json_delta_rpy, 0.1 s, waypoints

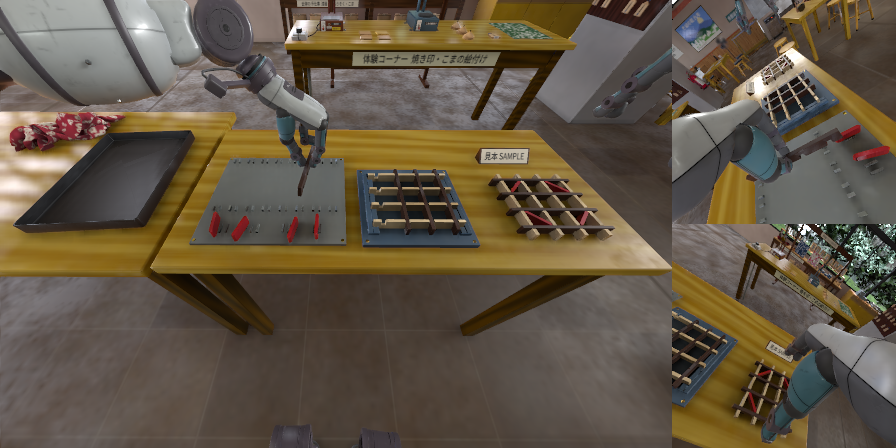R 593 -447 240, 0 0 -100, 100 0 0, 119, tips 21 -14 152, 30 130 154, 6 130 155. L 686 89 99, 0 2 -100, -8 100 2, 0, tips 21 -46 153, 24 -70 155, 9 -55 81. Base. Head 3 52. Camera 251 3 418, 61 3 -79, 4 -100 0

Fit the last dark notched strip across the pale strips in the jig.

{"right": {"position": {"x": 0.0, "y": 0.5, "z": 0.7}, "rotation": {"roll": -0.1, "pitch": 0.1, "yaw": 0.0}, "thumb": {"thumb_x": -0.1, "thumb_y": 0.1, "thumb_z": 0.0}, "index": {"index_x": 0.0, "index_y": -0.1, "index_z": 0.0}, "middle": {"middle_x": 0.0, "middle_y": -0.1, "middle_z": 0.0}}, "left": {"position": {"x": -5.5, "y": -31.1, "z": 0.5}, "rotation": {"roll": -0.5, "pitch": -0.1, "yaw": 1.3}, "thumb": {"thumb_x": 1.3, "thumb_y": -5.3, "thumb_z": -1.5}, "index": {"index_x": 0.9, "index_y": 5.8, "index_z": -1.8}, "middle": {"middle_x": 0.0, "middle_y": 0.6, "middle_z": 0.6}}, "base": {"forward": 0.5, "left": -0.3, "turn_left": 0.0}, "head": {"pan": -0.4, "tilt": 0.0}}
